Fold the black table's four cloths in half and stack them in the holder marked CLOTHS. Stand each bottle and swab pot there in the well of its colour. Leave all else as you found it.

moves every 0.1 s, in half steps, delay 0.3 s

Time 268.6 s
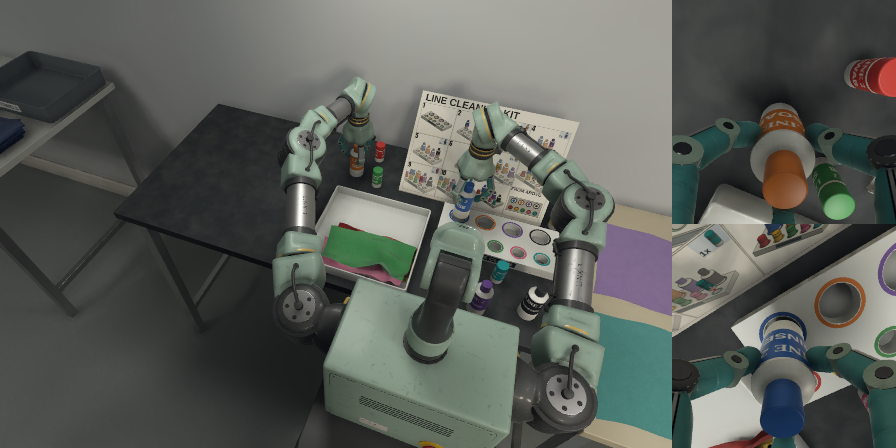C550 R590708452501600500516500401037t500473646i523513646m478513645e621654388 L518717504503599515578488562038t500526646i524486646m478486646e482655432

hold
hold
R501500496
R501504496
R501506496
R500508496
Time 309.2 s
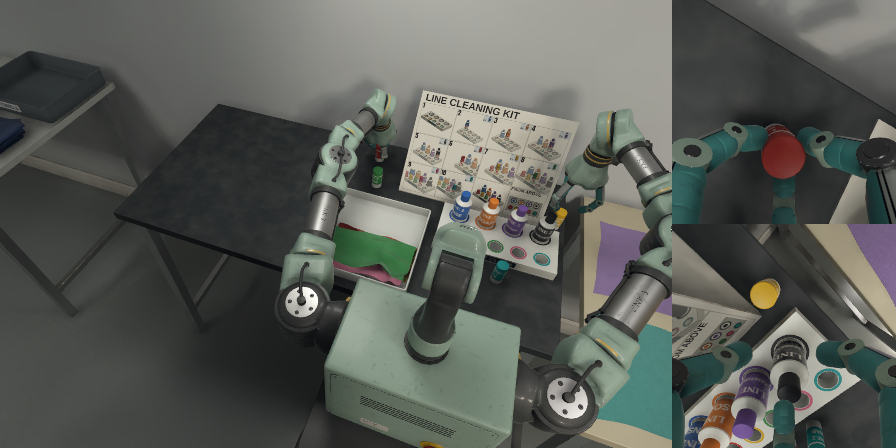C550 R651699438501600504487505401055t500465646i531518646m469518646e653650365 L538723520512591539576467556026t500520646i519489646m482489646e500666433

R527516525505526498500
R517528522
R510538519
R505540515
R502538511500502500500
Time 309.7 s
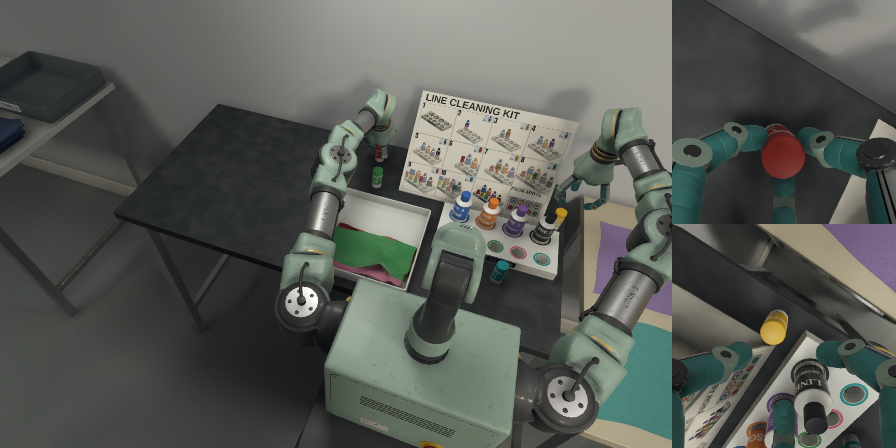C550 R658701444503600508466508406055t500465646i531518646m469518646e650652369 L538723520512591539576467556026t500519646i519489646m482489646e500666433

R500524506
R499512502
hold
hold
Li486508493m513505494
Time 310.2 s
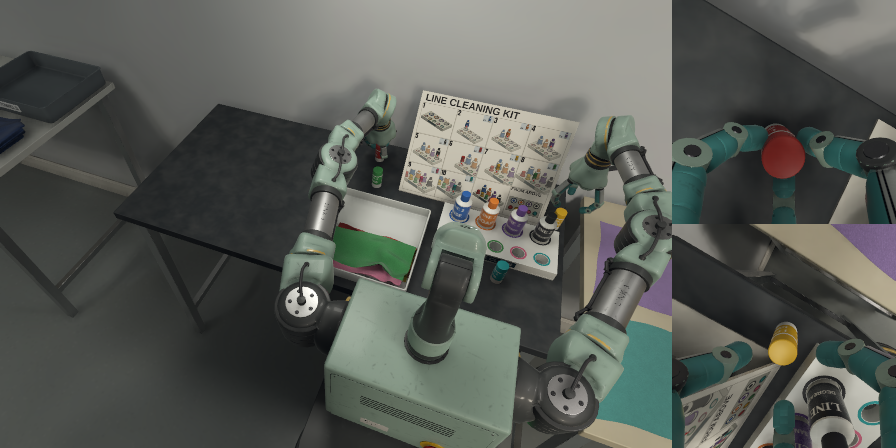C550 R660708447503600508464508407055t500465646i531518646m469518646e648657372 L538723520512591539576467556026t500520646i519489646m482489646e500666433

hold
Rt500503500i497498500m503498500 L498496493
Rt500504500 L499484491499500502500
Ri496498500m503498500 L498468489497500503500
Rt500501500i499500500m500500501 L497454486494500504500
Rt500502499i496498499m504498499 L495446481494500504500
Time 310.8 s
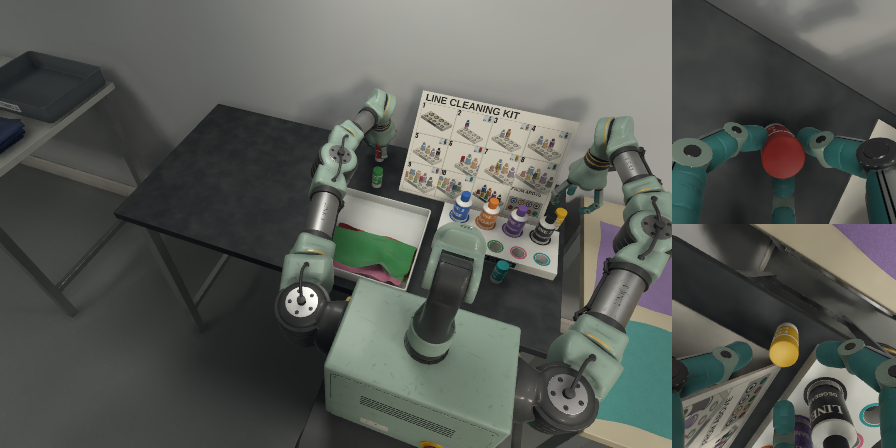C550 R660708448503600508464508407055t500465646i531518646m469518646e648657373 L538723520512591539576467556026t500519646i519489646m482489646e500666433

Rt500502500i498499500m502499500 L493444474494500504500
R498498495i496498499m504498499 L488442463
R495504496t500506499i492495498m508495498 L483442455
R495510496t500500501i500499500m501500500 L478444445
R494518498t500504499i495497499m505497499 L479448436
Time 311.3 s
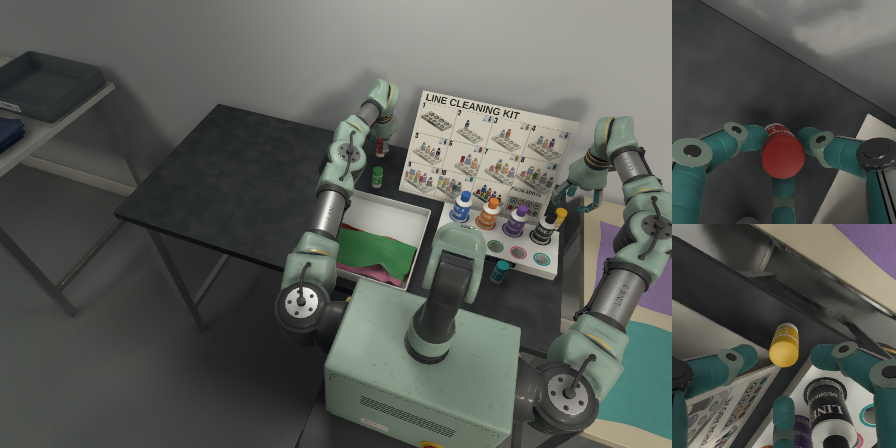C550 R660709448503600508464508407044t500469646i526515646m474515646e648657373 L538716519510593536577470557026t500519646i519489646m482489646e504663432

R494522498t500497501i504502502m496503502 L482452431
R494528498 L486460424498504499500
R496530499 L491470417498508499500
R496534499 L496482411498512499500
R497532497m499500500 L498490405500512500500
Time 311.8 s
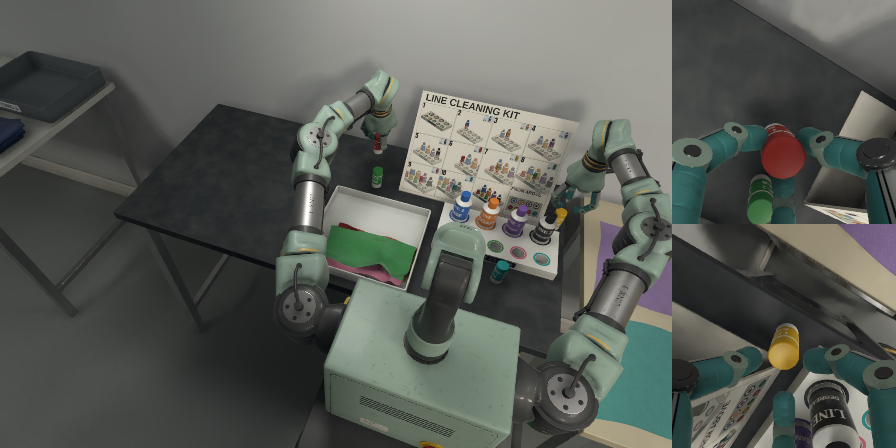C550 R659711448503600508464508407035t500473646i522512645m478513645e648659373 L535705509509593535577471557026t500519646i519489646m482489646e487651431

R497532497 L502494400500514500500
R497530497 L503496398500514500500
R499526497 L509498398498514499500
R499520497 L514500401498516499500t500492497i485508492
R499514497 L528504404498518499500e486486491
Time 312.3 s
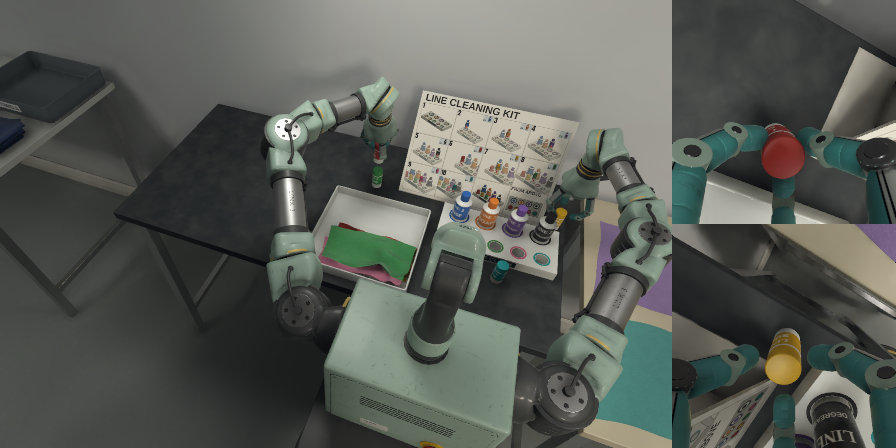C550 R659718448503600508464508407043t500470646i525514647m474515647e649663373 L534702493511593535580471552026t500519646i519489646m482489646e472644428

L539508408500520500500
L551512412500520500500
L556512414500520500500
L558512415498522499500
L557514417498522499500
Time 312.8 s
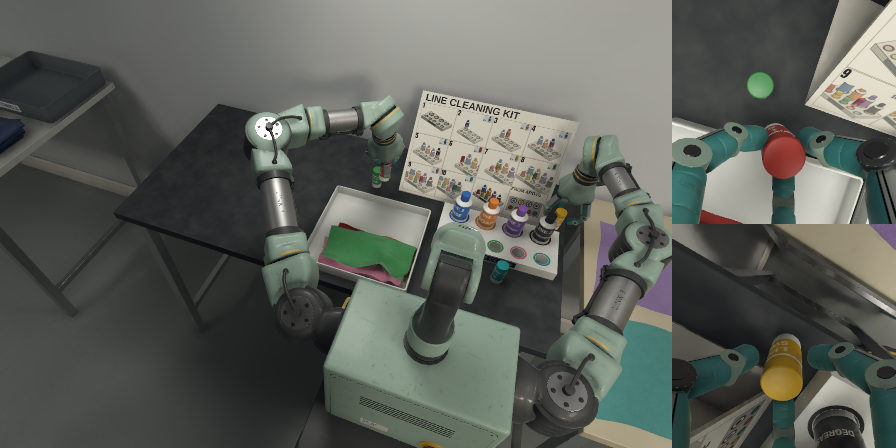C550 R659722448503600508464508407043t500470646i525514647m474515647e650665373 L538702474515593533585471543026t500520646i519489646m482489646e465640425

L557514419498522499500
L558512422500520500500
L559512424500520500500
L561510429500520500500
L563508436500520500500
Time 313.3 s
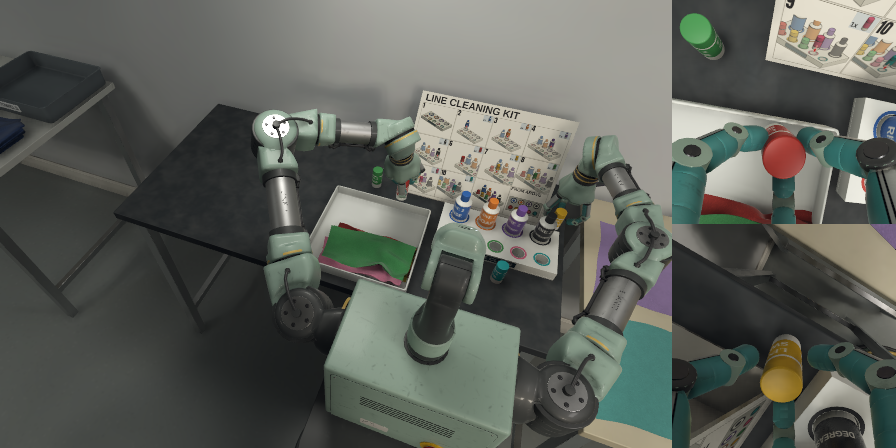C550 R659722448503600508464508407043t500470646i525514647m474515647e650665373 L549705458520593531591471530026t500520646i519489646m482489646e469639426

L565506443500520500500
L566504450500520500500
L567502455498520499500
L563504458498520499500
L559506463500518500500
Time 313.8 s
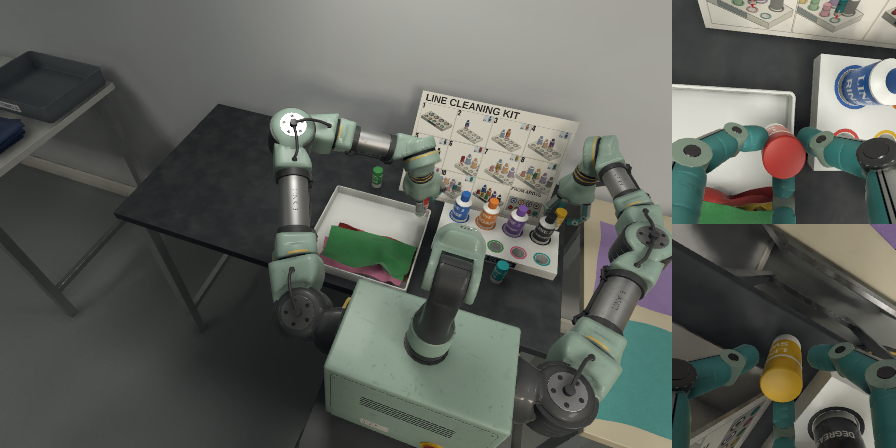C550 R659722448503600508464508407043t500470646i525514647m474515647e649665373 L562708445523593528594471518026t500520646i519489646m482489646e479639427

L554508465501516498500
L550510470501512498500
L543516476
L536520484
L523518490500502500500
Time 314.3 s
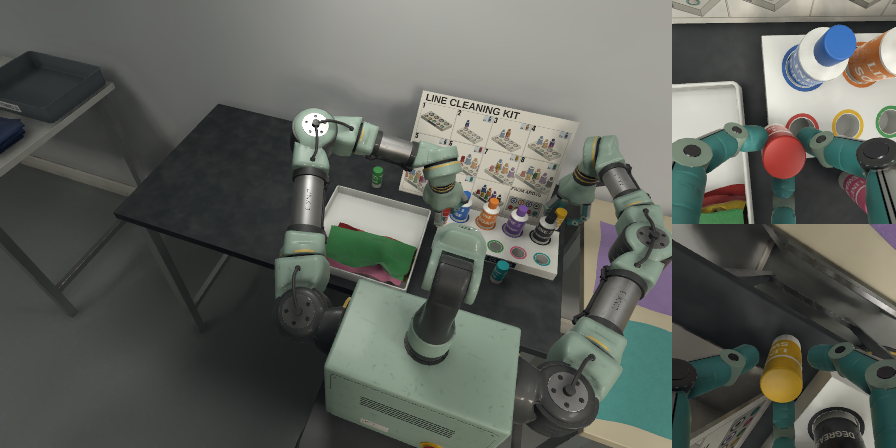C550 R659722448503600508464508407043t500470646i525514647m474515647e650665373 L574709437526593524596471506026t500520646i519489646m482489646e490640428

hold
hold
hold
hold
hold
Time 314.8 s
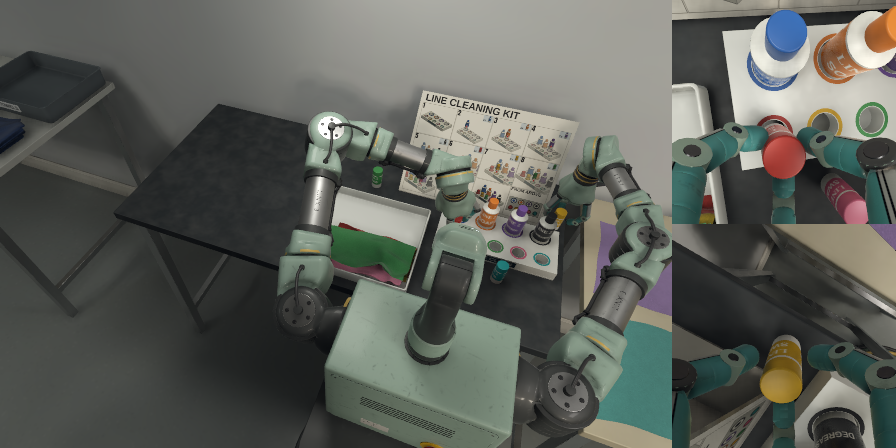C550 R659722448503600508464508407043t500470646i525514647m474515647e650665373 L581713434528593523596471503026t500520646i519489646m482489646e496642428

hold
L497496503
hold
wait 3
Rt500505500i495497500m505497500 L498500499
Rt500511500i490494500m511494500
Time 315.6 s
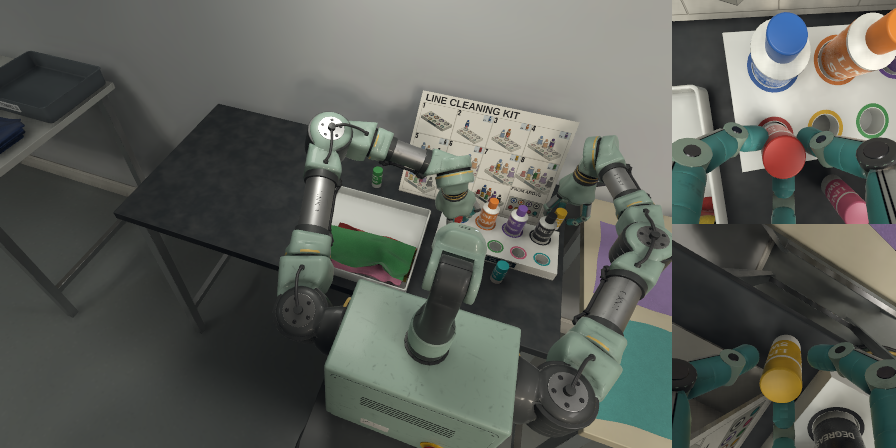C550 R659722448503600508464508407043t500470646i525514647m474515647e650665373 L581713435528593523596471503026t500520646i519489646m482489646e496642428

Rt500511500i490494500 L498504499
Rt500502500i497498499m503498499 L497504497
Rt500505498i493496496m507496496 L497506497
Rt500509495i488493493m512493493 L497506497498500499500
Rt500511495i486493493m514492493
Ri487493494 L498502499
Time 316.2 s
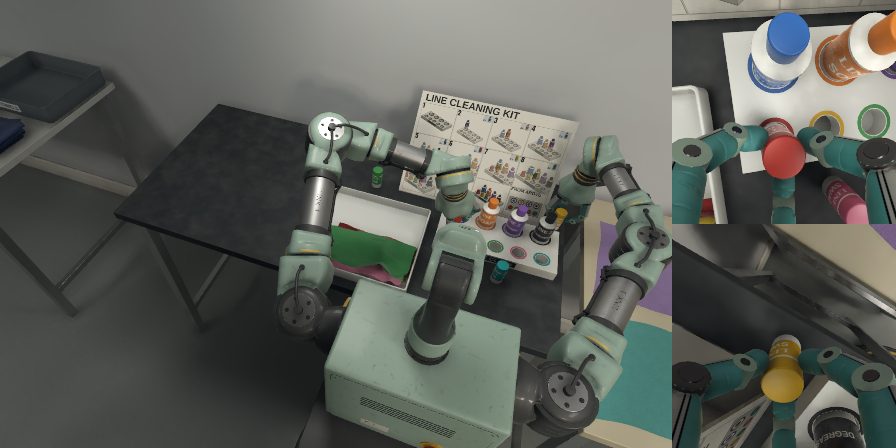C550 R659722448503600508464508407027t500478647i518510647m481511648e650665373 L581713435528593523596471503026t500520646i519489646m482489646e496643428

L498500499
hold
Li485507493m513506494
R497496497
hold
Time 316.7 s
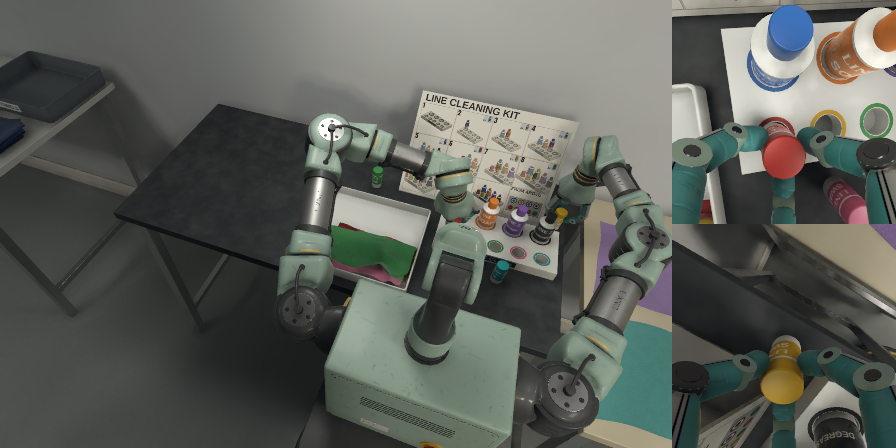C550 R659722448503600508464508407024t500479646i517510646m482510646e650665373 L581715435528593522596471503026t500520646i519489646m482489646e496644429

hold
hold
hold
R495496496
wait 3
L497500497
L497504497
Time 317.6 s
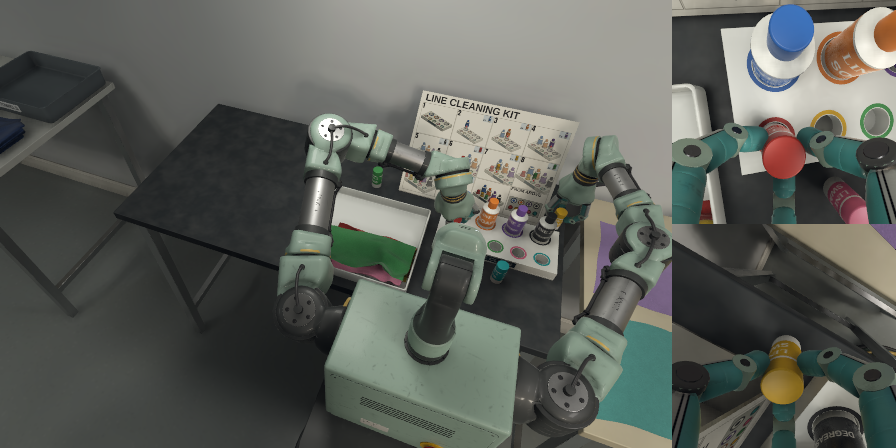C550 R659722448503600508464508407024t500479646i517510646m482510646e650665372 L581715435528593522596471503026t500520646i519489646m482489646e496644429

L497506497
L499506497
L499506497
L499506497
hold
hold
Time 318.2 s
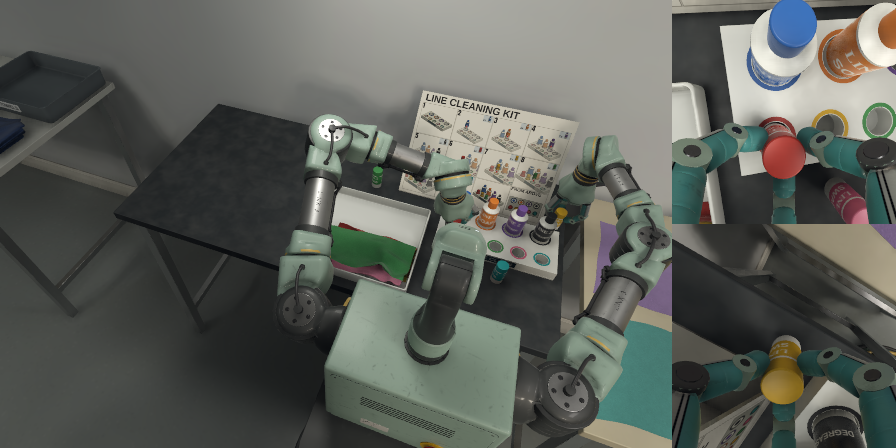C550 R659722448503600508464508407024t500479646i517510646m482510646e650665372 L581716434528593522596471503026t500520646i519489646m482489646e496644429

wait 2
L496502499
L496506499
L496510499
L498512499
L499514497
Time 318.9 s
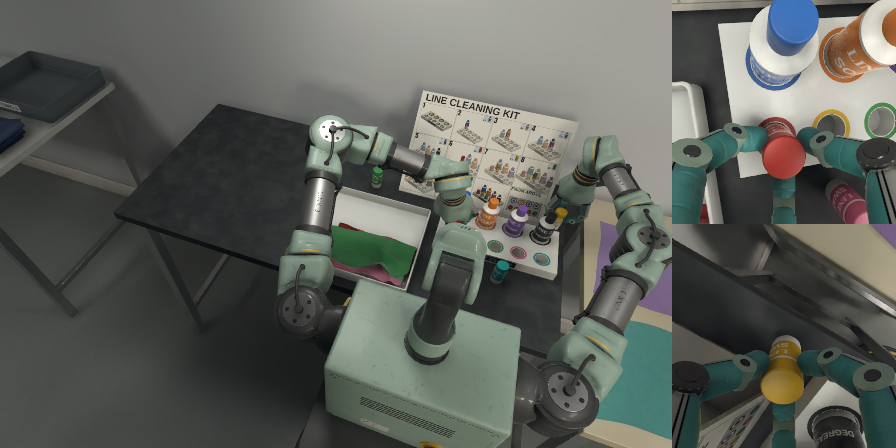C550 R659722448503600508464508407024t500479646i517510646m482510646e650665372 L581717434528593522596471503026t500520646i519489646m482489646e497645429

L499514497
L499514497
L496512499
hold
hold
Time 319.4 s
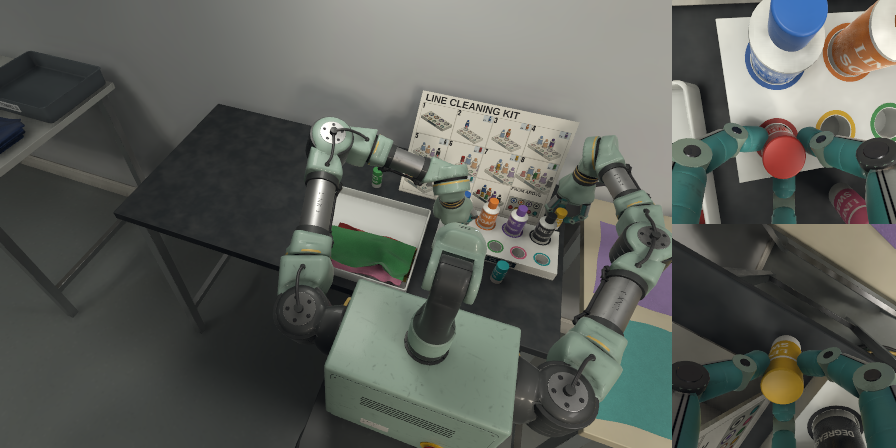C550 R659722448503600508464508407024t500479646i517510646m482510646e650665372 L581720434528593522596471503026t500520646i519489646m482489646e497647430

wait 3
Lt500496499i493504497m507502498
Lt500499500i499500500m501500500
Lt500501500i501499500m499499500
Lt500503500i502498500m498499500
Lt500504500i503498500m497498500
Lt500507500i505497500m495497500
L499498497i504498500
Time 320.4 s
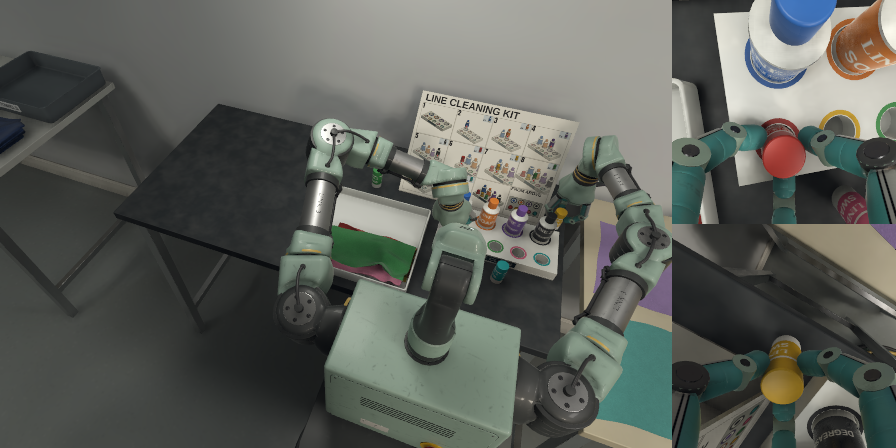C550 R659722448503600508464508407024t500479646i517510646m482510646e650665372 L581721434528593522596471503029t500521647i520488646m480489646e497648430

hold
Li501500500
hold
L498490499
L498480499
